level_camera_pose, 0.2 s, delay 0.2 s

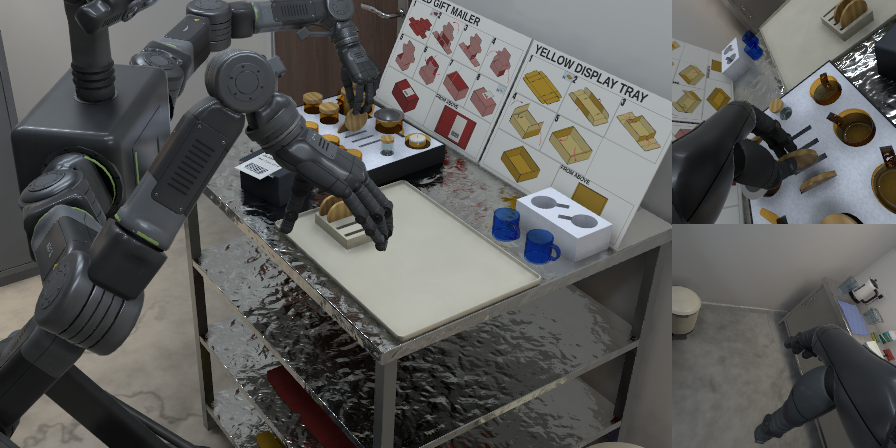R 0 621 977, 0 100 0, 99 0 -13, 96, tips 15 -12 123, 21 106 124, 4 106 125, -13 107 122, -28 104 102. L 49 927 1970, 0 100 0, -58 0 82, 3, tips 15 -37 124, 23 -54 126, 6 -56 125, -10 -42 58, -22 -41 52. Base. Camera 1036, 0 53 85, 100 0 0
R500655494500600500599500487096t500500500i500500500m500500500r500500500l500500500 L512732743500600500442500582003t500500500i500500500m500500500r500500500l500500500 B500500500

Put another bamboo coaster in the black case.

L512734742500600500438500579000t502493498i499504499m500503499l501500500
